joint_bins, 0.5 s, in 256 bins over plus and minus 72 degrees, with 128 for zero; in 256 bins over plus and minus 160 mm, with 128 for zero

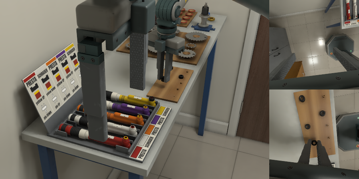R joints 105 40 -118 122 -90 68 6, 504 -193 900, 0 0 -100, -95 30 0, 19. L joints 15 121 8 111 128 -99 23, 360 500 1252, 0 0 -100, 0 -100 0, 128. Torso joints 694. Base. Camera 179 886 1542, 32 -79 -53, -92 -38 1

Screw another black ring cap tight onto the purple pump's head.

131 115 138 126 138 133 52 25 128 128 128 128 128 128 128 255 128 128 128 128
